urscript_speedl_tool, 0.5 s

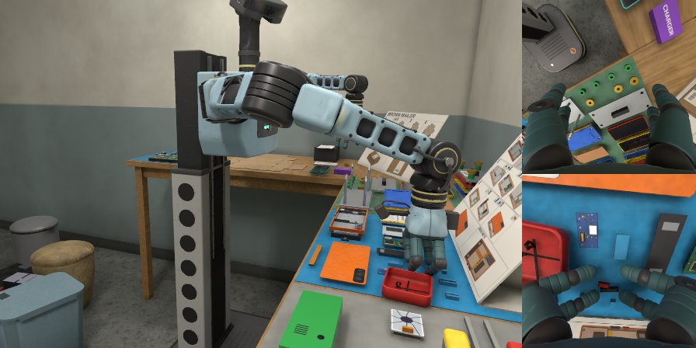R 307 321 621, 0 100 0, 25 0 97, 25, tips 19 -21 110, 19 20 109, -19 20 109, -19 -20 109. L 349 167 1343, 0 100 0, 76 0 65, 112, tips 19 66 131, 19 -66 131, -19 -66 131, -19 66 131. Base. Camera 321, 0 21 98, 100 -1 0

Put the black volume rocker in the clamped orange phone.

speedl(in_tool([0.000, 0.000, 0.001, 0.00, 0.00, 0.00]), a=5) # right
rq_move(205) # right
set_thumb([0.000, 0.006, 0.000]) # right
set_index([0.000, -0.005, 0.000]) # right
set_middle([0.000, -0.005, -0.001]) # right
set_ring([0.000, 0.004, 0.000]) # right
speedl(in_tool([0.000, 0.000, 0.000, 0.00, 0.00, 0.00]), a=5) # left
rq_move(0) # left
set_thumb([0.000, 0.000, 0.000]) # left
set_index([0.000, 0.000, 0.000]) # left
set_middle([0.000, 0.000, 0.000]) # left
set_ring([0.000, 0.000, 0.000]) # left
set_base([0.000, 0.000, 0.000])
